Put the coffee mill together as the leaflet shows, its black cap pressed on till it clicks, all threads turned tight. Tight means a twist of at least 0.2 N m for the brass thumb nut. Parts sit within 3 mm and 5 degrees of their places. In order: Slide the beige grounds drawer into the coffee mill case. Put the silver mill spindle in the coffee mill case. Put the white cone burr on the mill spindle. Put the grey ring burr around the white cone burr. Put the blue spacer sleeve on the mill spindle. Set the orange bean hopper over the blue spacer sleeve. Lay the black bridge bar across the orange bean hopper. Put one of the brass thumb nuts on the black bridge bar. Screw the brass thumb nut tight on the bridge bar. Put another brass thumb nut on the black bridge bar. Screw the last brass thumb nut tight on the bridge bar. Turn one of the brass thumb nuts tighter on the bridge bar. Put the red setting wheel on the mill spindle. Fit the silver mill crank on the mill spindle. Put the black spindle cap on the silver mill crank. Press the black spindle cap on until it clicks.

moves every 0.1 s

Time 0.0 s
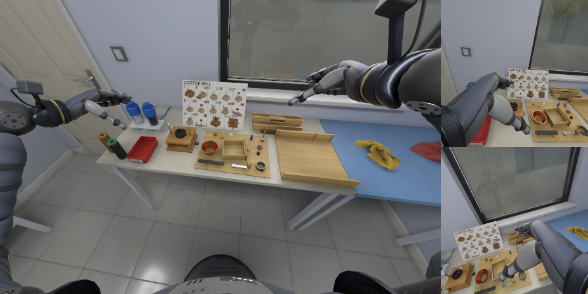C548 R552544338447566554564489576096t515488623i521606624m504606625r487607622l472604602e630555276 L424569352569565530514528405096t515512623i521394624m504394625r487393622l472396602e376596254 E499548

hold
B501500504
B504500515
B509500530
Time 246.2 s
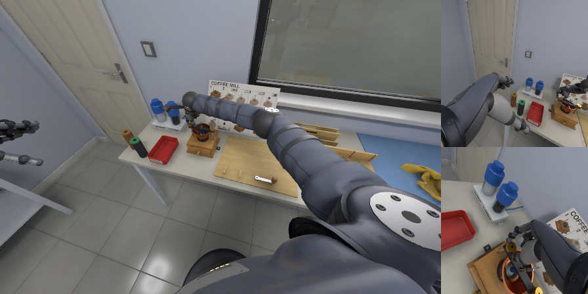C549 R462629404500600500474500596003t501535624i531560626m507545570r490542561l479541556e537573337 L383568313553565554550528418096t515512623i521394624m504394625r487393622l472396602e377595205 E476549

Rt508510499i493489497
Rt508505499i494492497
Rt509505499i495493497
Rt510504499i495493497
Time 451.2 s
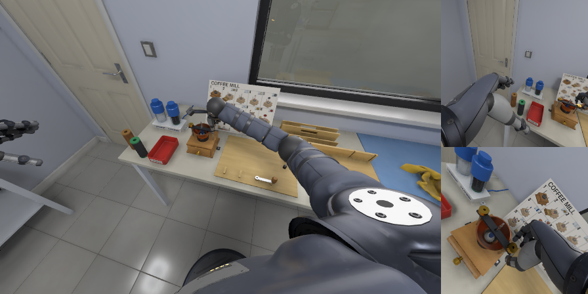C549 R490629396500600500485500599022t515521624i515572625m506543574r490540566l478539559e561594329 L383568313553565554550528418096t515512623i521394624m504394625r487393622l472396602e377595204 E476549

R501500500500482500500
R500500500500482500500
R500500500500482500500
R501500500500482500500
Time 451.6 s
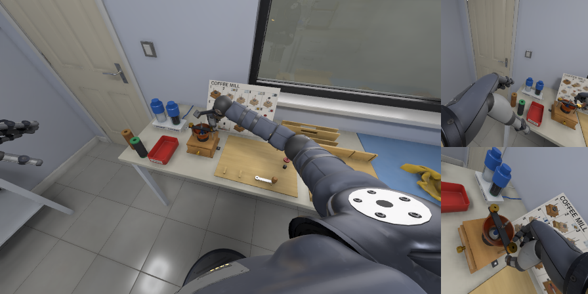C549 R490629396500600500459500591022t515521624i515572625m506543574r490540566l478539559e566593329 L383568313553565554550528418096t515512623i521394624m504394625r487393622l472396602e377595205 E476549

R501500500500482500500
R501500500500482501500
R501500500500483501500
R500500500500489500500
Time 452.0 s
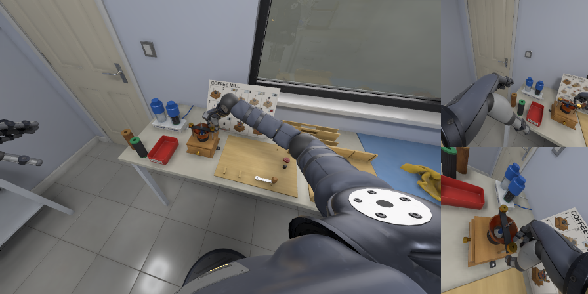C549 R490629396500600500437500578022t515521624i515572625m506543574r490540566l478539559e569591329 L383568313553565554550528418096t515512623i521394624m504394625r487393622l472396602e377595204 E476549

hold
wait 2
Rt500505500i500496500
hold
Rt500505500
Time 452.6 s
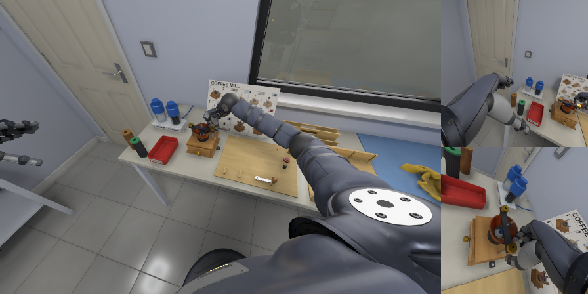C549 R490629396500600500436500577017t515524625i515570625m506543574r490540566l478539559e569591329 L383568313553565554550528418096t515512623i521394624m504394625r487393622l472396602e377595205 E476549

Rt500505500i500496500
Rt500504500
Rt500504500i500496500
Rt500504500i500496500
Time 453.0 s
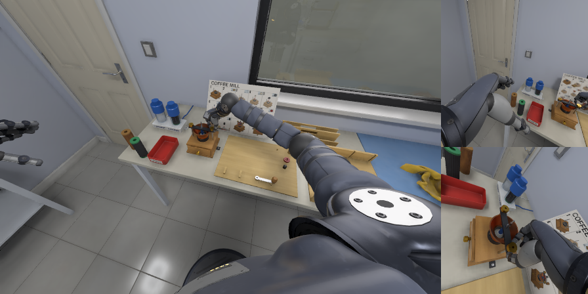C549 R490629396500600500436500577010t515530625i515566626m506543574r490540566l478539559e569591329 L383568313553565554550528418096t515512623i521394624m504394625r487393622l472396602e377595205 E476549

Rt500500499i499500500
Rt501508498i501492498m500500499r500500499
Rt501517494i502483494m500500497r500500497l501500498
Rt502524492i504477492
R501499500m500500497r500500497l501501497
Rm500500497r500500497
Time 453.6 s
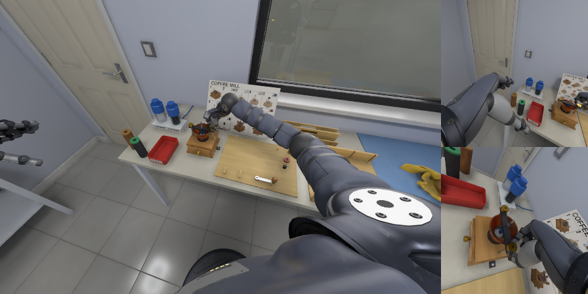C549 R490629396500600500436500577007t515532624i517565625m507543571r490540563l479540556e569591329 L383568313553565554550528418096t515512623i521394624m504394625r487393622l472396602e377595204 E476549

Ri503478492m500500497r500500497l501500498
Rm500500497r500500497l500500498
Rm500500497r500500497l500500498
hold
Rm500500497r500501497l500501498
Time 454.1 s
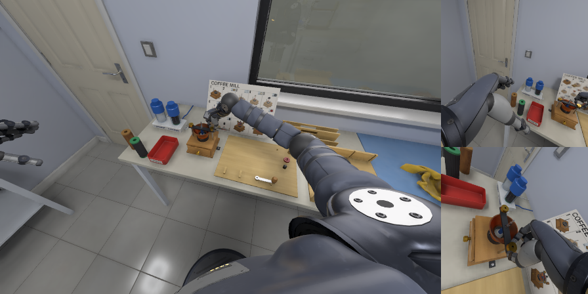C549 R490629396500600500436500577007t516532624i517565625m507544567r490540559l479540554e569591329 L383568313553565554550528418096t515512623i521394624m504394625r487393622l472396602e377595204 E476549

hold
R500499500500504500500
R500500499500511500500t502522492m500501498r499501499l500501498e499499501
R499500499500516500500
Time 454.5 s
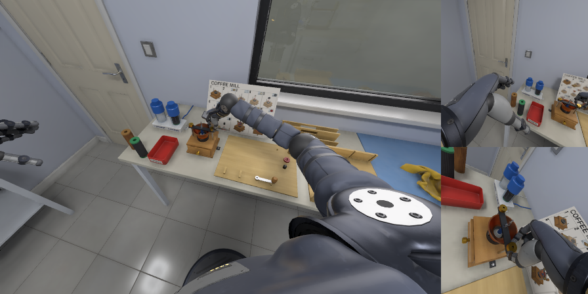C549 R490629396500600500442500582007t515532624i517565625m507544564r490541557l479541552e569591329 L383568313553565554550528418096t515512623i521394624m504394625r487393622l472396602e377595204 E476549

R500499500500518500500
R500499500500519500500t505522492m500501499r500502499
R500500500500519500500
R500499500500518500500t509523492
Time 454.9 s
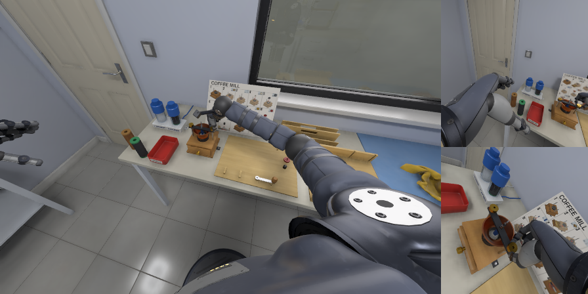C549 R490629395499600500467500594008t511532624i518564625m507545563r490543556l478542551e566593329 L383568313553565554550528418096t515512623i521394624m504394625r487393622l472396602e377595205 E476549

R501499500500519500500
R501500501500519499500t512523492
R501500500500519499500
R501499500500519500500t514523492i500479492
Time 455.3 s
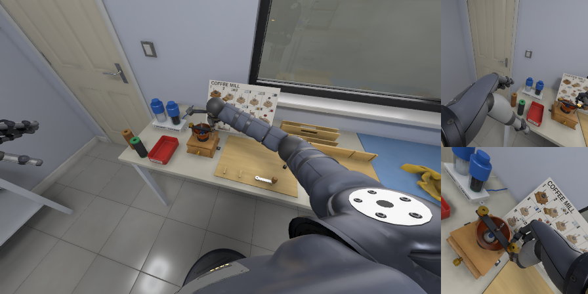C549 R490629396500600500494500600008t510532624i519564625m507545563r490543556l478542551e560594329 L383568313553565554550528418096t515512623i521394624m504394625r487393622l472396602e377595205 E476549

R501500500500519500500 L501499501
R501500500500514499500t515524491
R501499500500507499500
hold
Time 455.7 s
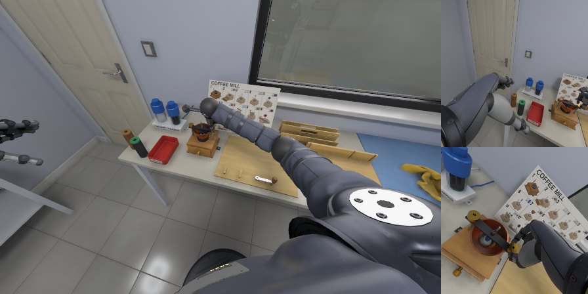C549 R490629396500600500514500599009t512531624i516564625m507545563r490543556l478542551e555595329 L383568313553565554550528418096t515512623i521394624m504394625r487393622l472396602e377595205 E476549

hold
Ri503480493
L500500499
hold
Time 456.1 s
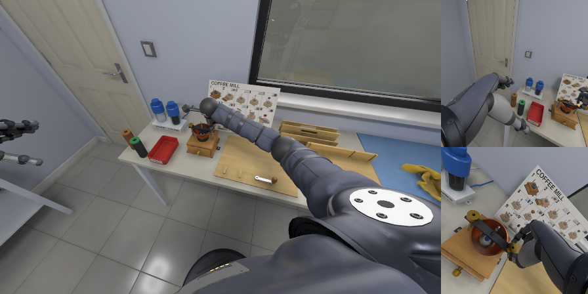C549 R490629396500600500514500599009t513531624i516564625m507545563r490543556l478542551e555595329 L383568313553565554550528418096t515512623i521394624m504394625r487393622l472396602e377595205 E476549

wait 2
Rt506513497i500489497
Rt500501500i500500501
Rt500498500i500501500
R500500500t501498500i501503500
Rt501497499i500503499
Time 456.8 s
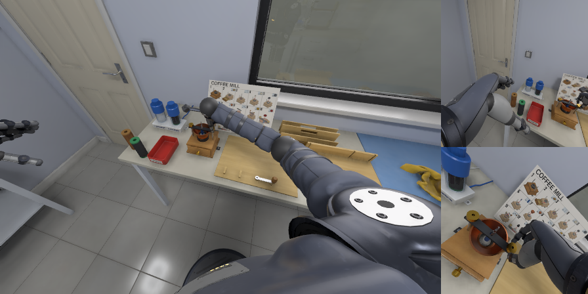C549 R490629396500600500514500599013t512528624i517566626m507545563r490543556l478542551e555595329 L383568313553565554550528418096t515512623i521394624m504394625r487393622l472396602e377595205 E476549

Rt502492500i500507500m500499503r500499502l500499501
Ri499505500m500499506r500497503l500498505
Ri499503500r500498506l500499504
Rt501499500m500500506r500499504l501498504
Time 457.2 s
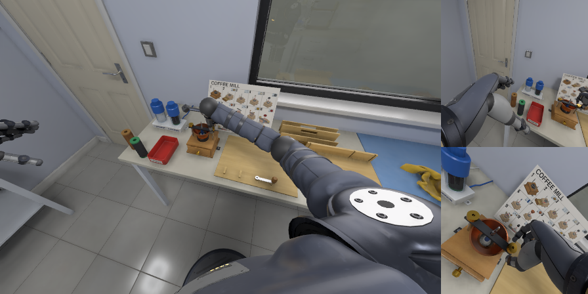C549 R490629396500600500514500599022t514521624i516572625m507544568r490540559l478540554e555595329 L383568313553565554550528418096t515512623i521394624m504394625r487393622l472396602e377595205 E476549

Ri499500500m500500506l501499504
Rm500499505r500500502l501499504
Rr500500502l500501503
Rr500500502l500500502
